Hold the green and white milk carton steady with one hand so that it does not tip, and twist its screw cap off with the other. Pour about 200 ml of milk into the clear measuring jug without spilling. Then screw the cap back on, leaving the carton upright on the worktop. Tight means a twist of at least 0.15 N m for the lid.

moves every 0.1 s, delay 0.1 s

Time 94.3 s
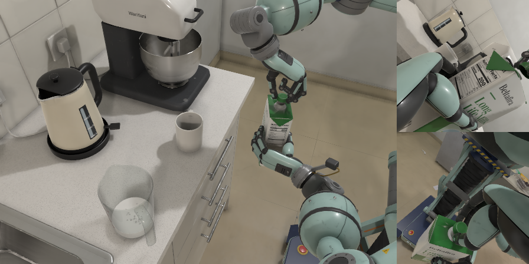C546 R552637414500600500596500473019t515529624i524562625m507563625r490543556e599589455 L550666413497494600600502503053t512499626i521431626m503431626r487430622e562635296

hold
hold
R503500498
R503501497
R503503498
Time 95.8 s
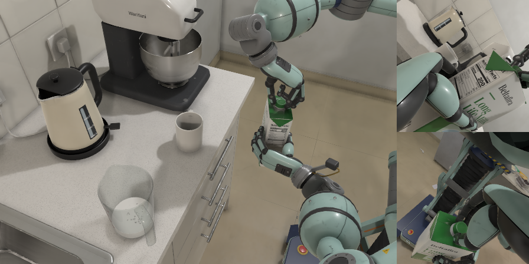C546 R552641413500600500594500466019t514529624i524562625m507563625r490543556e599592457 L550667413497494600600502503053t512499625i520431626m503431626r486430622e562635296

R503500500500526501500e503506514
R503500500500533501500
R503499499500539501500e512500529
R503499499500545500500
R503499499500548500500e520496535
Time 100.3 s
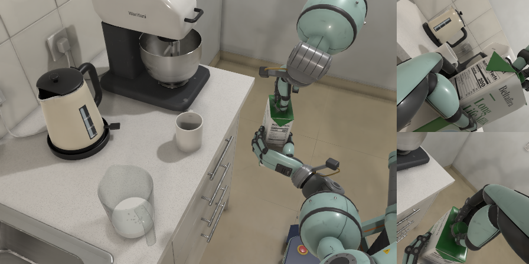C546 R552641413500600500513500599019t512529624i525561625m508564626r490543556e602574448 L551666413497494600600502503053t511500625i520432626m503431626r487430622e562635296

R502496499e496513502
R502494499t501500500i500501500e496512502
R503495499500497500500t500500499m500500499e496511502
R503496499500491500500t500497500i500503500m500503500e497512506
R502498499500481500500t501494500i500507500m499507499r500499504e500509512
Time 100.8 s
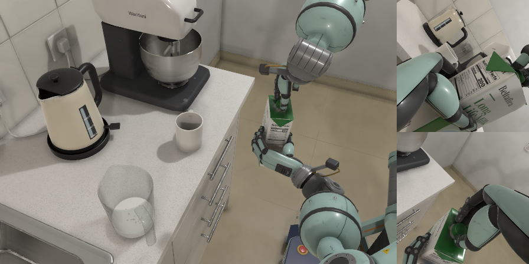C546 R552639413500600500509500600023t512527624i525563625m508566626r490543556e601577451 L550667413497494600600502503053t511500625i520432626m503431626r487430622e562635296

R502499500500471500500t502491500i499511500m499509499r500498506 Lt505453495
R502499499500464500500t502494500r500497507
R503500499499462500500t502497500m500503500r500499505e510490522
R503501499499464500500r500500504
R502501499500470500500
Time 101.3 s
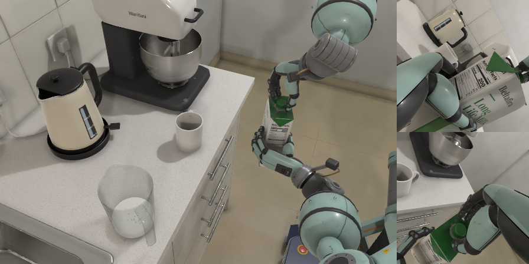C546 R552639413500600500452500588042t514519624i524575625m507575625r490540564e606572462 L551666413497494600600502503053t511500625i520432626m503431626r487430622e562635296

R502502498500480500500
R501502499499489500500e500513512
R501501499499495500500
hold
hold
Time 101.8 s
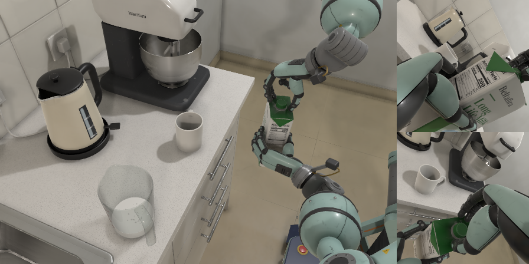C546 R552641413500600499430501571042t515518624i524575625m507575625r490541565e607574467 L550667413497494600600502503053t511500625i520432626m503431626r487430622e562635296

R503499499m499500500
R503499499501501500500t500504500i500497500m499496500
R503499499t500507500i500493500m500493500
Rt500510500i500490500m500490500
Rt500510500i500489500m500489500
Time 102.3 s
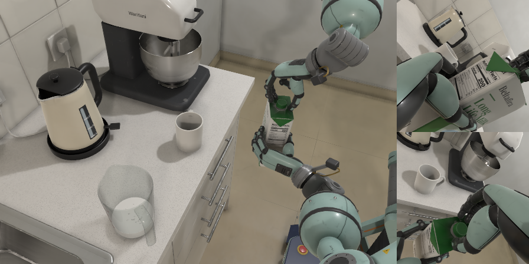C546 R552640413500600500430500572032t515523624i524570625m506570625r490541565e607574467 L550666413497494600600502503053t511500625i520432626m503431626r487430622e562635296

R502499500500500501500t500509500i500490500m500490500
Rt500497500i500498500m500501500
R503499499t502515495i499494497m500493496r500500499
Rt504532486i497487494m499486492r500500497
Rt504535485i497485494m499483492
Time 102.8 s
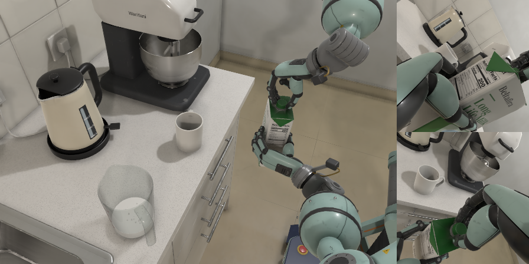C546 R552640413500600500430500572020t515528624i524563625m506564625r490541565e607574467 L551666413497494600600502503053t511500625i520432626m503431626r487430622e562635296

Rt503529489i498487496m499485494r500500497
Rt503527489i498487495r500500497 Lt506453495
hold
Rt502527489m500485493r500500497
hold
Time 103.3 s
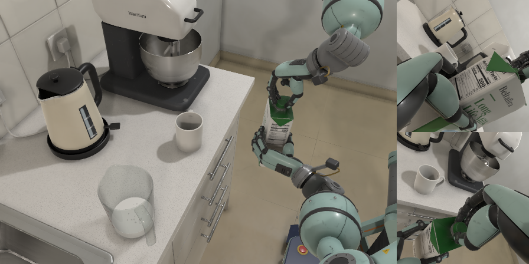C546 R552640413500600500430500572018t516530623i524563625m505564625r490541560e607574467 L551666413497494600600502503053t511500625i520432626m503431626r487430622e562635296

Rr500501497
hold
hold
R502499499500506500500r500501499
R502499499500512500500
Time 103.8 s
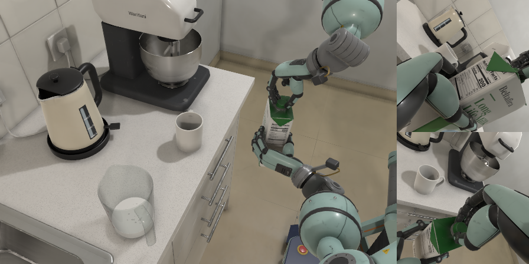C546 R552640413500600500431500572018t515530623i524562625m505564625r490542557e607574466 L551666413497494600600502503053t511500625i520432626m503431626r487430622e562635296

R502499499500516500500
R502499499500518500500t504529488i497486495m500483492r500501499
R502499499500518500500t506533485i497484494m500480491
R503499499500518500500t508536482i497483493m499478489e494503486
R503499500500519500500t510538481i497482493m498477489e493508487
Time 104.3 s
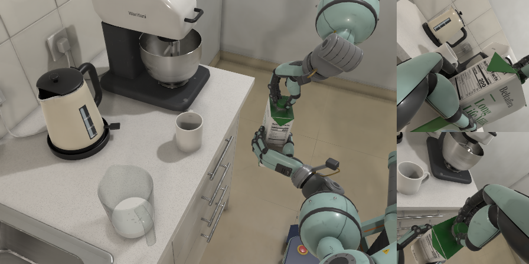C546 R552641413500600500456500590018t510531623i524561624m507566625r490543556e604575459 L551666413498494600600502503053t510500625i520432626m503431626r487430622e562635296

R502498499500519500500m498477488e491518491
R502499499500517500500t512538481e491524495
R502499500500514500500
R502499500500508500500i495480491m506481490
Lt507453495i500527489
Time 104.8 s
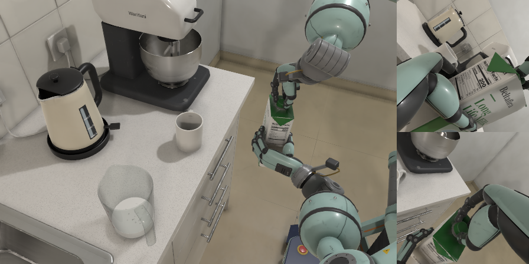C546 R552641413500600500485500599015t509532622i525561625m499562624r490543555e601581456 L551666413498494600600502502053t511500625i520432626m503431626r487430622e562635296

hold
hold
R503499499500506500500
R503499500500511500500t513538481
R503499499500513499500
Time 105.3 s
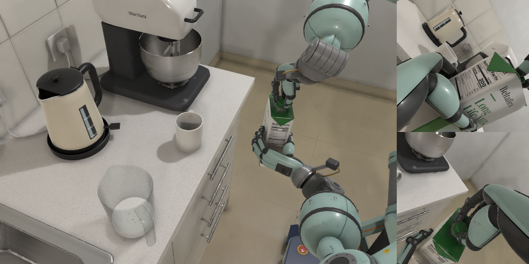C546 R552640413499600500490500600015t509532623i525561624m502563624r490543555e601581455 L551666413498494600600502502053t511500625i520432626m503431626r487430622e562635296

R503499499500514499500
R503499499500513500500t515538480i495480491
R503499499500512500500
R503499499500511500500
R503498499500510500500
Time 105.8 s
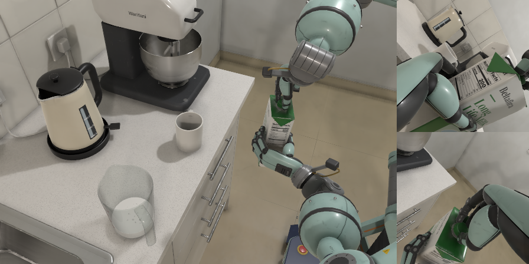C546 R552641413500600500513500599017t509531623i522563625m502563624r490543555e600582451 L551666413498494600600502502053t510500625i520432626m503432626r487430622e562635296

R502498499500507500500 Lt508452496
L501498499500499499500
Rt518539480
L501499500
Rt515530488i499483494m503483492
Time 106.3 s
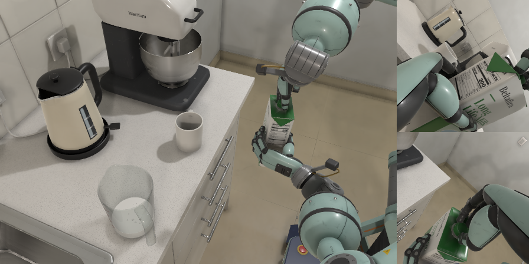C546 R552640413500600501520499598017t508531623i522563625m502563624r490543555e600581450 L551666413499494600600502501053t511500625i520432626m503432626r487431622e562634296

Rt505511497i500494498m502494498
R503498500t499500500i499500500m499500500
Rt499500500i499501500m499501500
Rt500500499i499501500m499501500
Rt501500499i499501500
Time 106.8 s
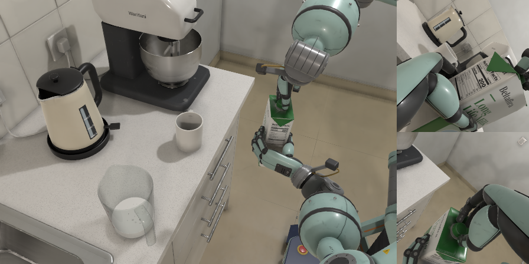C546 R552640413500600501520500598021t507529623i523565625m502564625r490543555e600581450 L550666413498494600600502502053t511500625i520432626m503432626r487431622e562635296

Rt501498499i499503500m499503500
Rt503493500i499507500m500507500r500499503
Rt505489501i501512500m502511500r500497506
Rt505489501i501512500m503513500r500497507
Rt504491501i502509500m503510500r500498506
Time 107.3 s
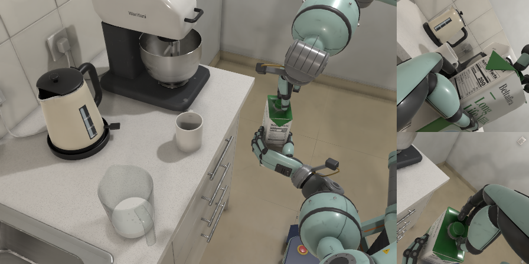C546 R552640413500600501521500598039t511520623i522575625m503573625r490541560e600581450 L550667413497494600600502503053t513500625i519432626m503432626r487431622e562635296

Ri501504500r500500504
Rt502498501i501501500m502501500r500500503
Ri500499500 Lt504453495i501528489
hold
R503498499
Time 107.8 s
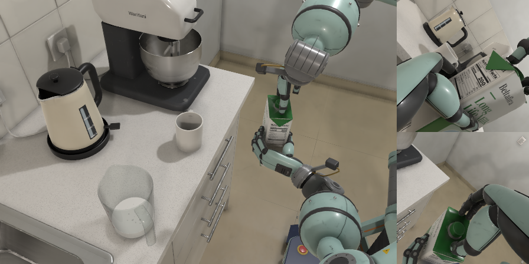C546 R552640413500600501521500598052t515514624i524580625m506580625r490540566e600581450 L550666413497494600600502503053t513500625i523432626m504432626r487431622e562635296

R503497499 Li495525491m500517493r501507498
R502496499
R502495499
R502492499 Li498527489m501516493
R503489499
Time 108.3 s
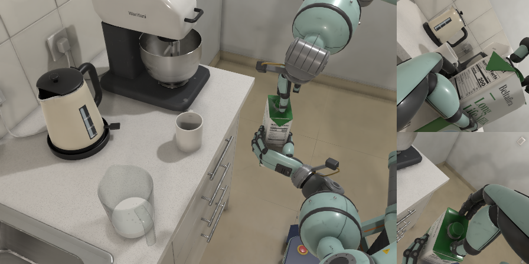C546 R552638413500600501521500598051t515514624i524580625m507580625r490540566e600579450 L550666413497494600600502503053t512500625i521431626m502431626r487431622e562635296

R505484501
R507481503 L502498499
R513480508 L500497499500499500500
R518481513e509485514 L498497498500497500500
R524485518e513483520 L494496497500494500500
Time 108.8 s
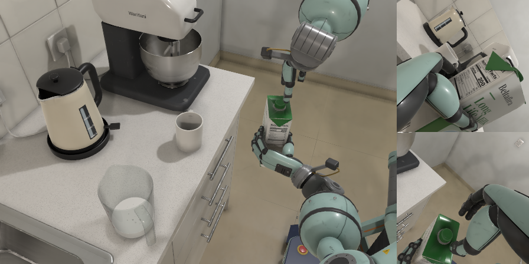C546 R556630416500600501521500598051t515514624i524580625m507580625r490540566e604570454 L550666412496494600600502504053t512500625i520431626m502432626r487431622e562635296

R528488521e517479521 L491495495501492500500
R528491520e518479518 L485493492501489500500
R524492516e516482513 L481491489501486500500
R517495510e510489508 L477490485500484499500
R511496506e505495504 L475489482501483499500
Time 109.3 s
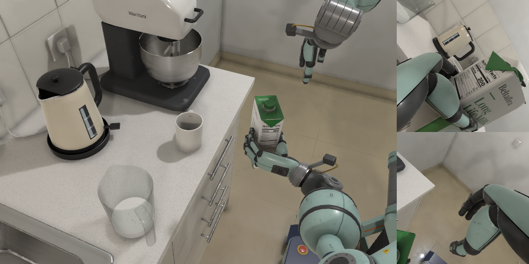C546 R568625426499600500521500598051t515514624i524580625m507580625r490540566e615557462 L541664408476493597597501524053t512500625i520431626m502432626r487431622e562635296

Re500500502 L474489478501482500500
R503499500 L475490476501483500500
L475489473501483500500
L476490472501482500500e498498501
L475490474501482500500t504453495i500528489e496497505
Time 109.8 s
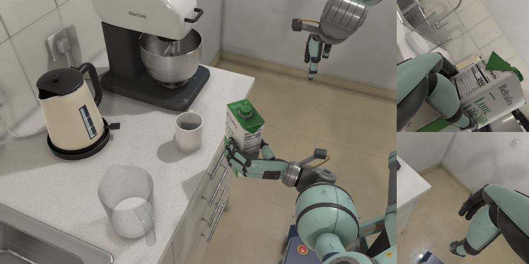C546 R570624427500600501521499598051t515514624i524580625m507580625r490540566e616555463 L524659395446493584584500554053t512500625i520431626m502432626r487431622e563634294

L472491478501483499500e495498509
L468494483501483499500e494500514
L466497489501484500500i496526490e492503521
L463498497500485500500e494510526
L460499504500486500500e498521530
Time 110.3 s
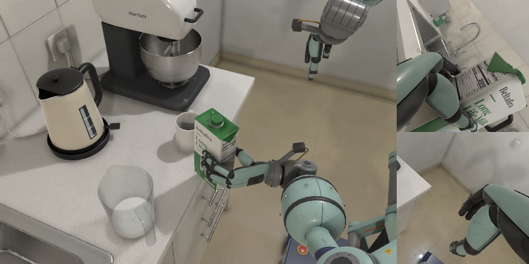C546 R570624427500600501521499598051t515514624i524580625m507580625r490540566e616555463 L506657385423492563564499577053t511500625i523432626m502431626r488431622e561635300

L459500510501488500500e501528536
L460503514501489499500e501527542
L463503515500491499500e501522546
L467502515500492500500t507453495i498527489m502517493e503519547
L474502514501494500500e503515544
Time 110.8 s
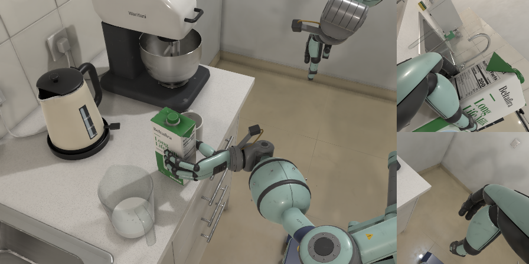C546 R570624427500600501521499598051t515514624i524580625m507580625r490540566e616555463 L482659391411493546546498589053t511500625i522432626m502431626r487431622e562647318

L481502512500496499500
L487500508500497500500
L493497504e502503524
L498498502
hold
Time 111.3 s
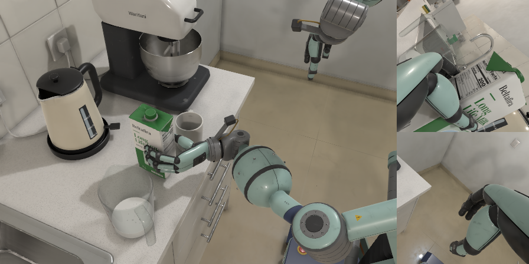C546 R570624427500600501521499598051t515514624i524580625m507580625r490540566e616555463 L473660396408492540540498592053t512500625i523432626m502432626r487431622e563650328

hold
hold
hold
hold
hold
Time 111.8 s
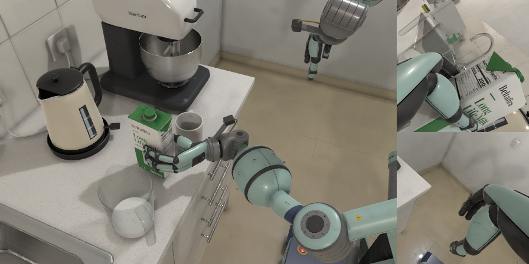C546 R570624427500600501521499598051t515514624i524580625m507580625r490540566e616555463 L473660396409493540540498592053t512500625i523432626m502432626r487431622e563650328

L502497500
hold
L502497500501500500500
hold
hold
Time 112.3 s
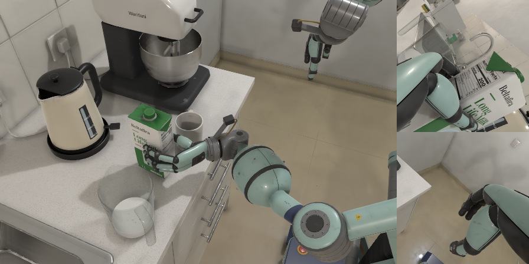C546 R570624427500600501521499598051t515514624i524580625m507580625r490540566e616555463 L472660396409492540540497592053t512500625i523432626m502432626r487431622e563650328

L502498499
L502500499
L503502499499500500500
L503504500
L502505500499500500500
